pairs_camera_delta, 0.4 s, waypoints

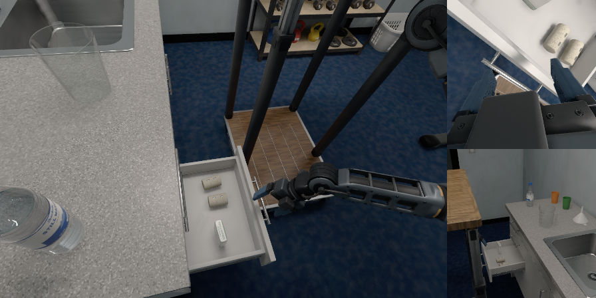R 149 187 740, -52 48 70, -78 -61 -16, 86. Camera 858, 8 -55 -83

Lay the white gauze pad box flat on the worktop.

position x=-49 y=+18 z=-43 rotation rx=-14.0 ry=+11.4 rz=+13.3 grip=+8
